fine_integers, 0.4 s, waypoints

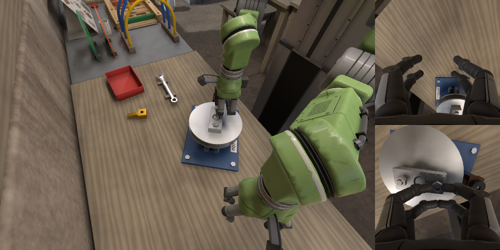R 324 19 937, 0 0 -100, -49 -87 0, 12, tips 19 -14 130, 18 14 130, -18 6 130, -18 -6 130. L 469 317 976, 0 0 -100, 78 -63 0, 62, tips 18 39 147, 18 -39 146, -18 -39 146, -18 39 146. Base. Camera 631 332 1416, -29 -52 -80, -88 48 0
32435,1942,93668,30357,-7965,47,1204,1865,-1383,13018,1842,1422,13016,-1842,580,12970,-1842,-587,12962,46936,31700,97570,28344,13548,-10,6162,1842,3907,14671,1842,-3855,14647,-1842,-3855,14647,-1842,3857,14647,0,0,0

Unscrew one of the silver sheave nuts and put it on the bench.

32409,361,93718,30823,5975,34,0,1858,-848,12707,1842,639,12567,-1842,-150,12538,-1842,141,12532,46928,31690,97579,28350,13550,0,6205,1842,3933,14673,1842,-3855,14657,-1842,-3855,14657,-1842,3856,14657,3,-7,2
